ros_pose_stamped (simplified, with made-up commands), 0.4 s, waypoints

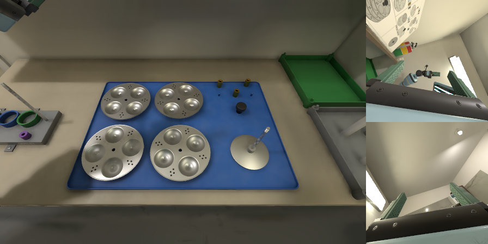R 341 -251 662, -41 48 78, 38 86 -33, 110. L 469 191 425, 39 -81 45, -56 18 81, 110. Base. Head 0 56. Camera 192 0 442, 56 0 -83, 0 -100 0
right_pose: {position: {x: 0.3406, y: -0.2510, z: 0.6617}, orientation: {x: -0.216, y: -0.251, z: -0.144, w: 0.932}}
right_gripper: {position: 0.1100}
left_pose: {position: {x: 0.4688, y: 0.1912, z: 0.4252}, orientation: {x: 0.526, y: 0.000, z: 0.368, w: 0.767}}
left_gripper: {position: 0.1100}
base: {forward: 0.0000, left: 0.0000, turn_left: 0.000}
head: {pan: -0.001, tilt: 0.971}

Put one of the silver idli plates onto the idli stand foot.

right_pose: {position: {x: 0.4037, y: -0.1967, z: 0.6848}, orientation: {x: -0.223, y: -0.097, z: 0.010, w: 0.970}}
left_pose: {position: {x: 0.5001, y: 0.2013, z: 0.4080}, orientation: {x: 0.513, y: 0.159, z: 0.324, w: 0.779}}
base: {forward: -0.0003, left: 0.0001, turn_left: 0.000}
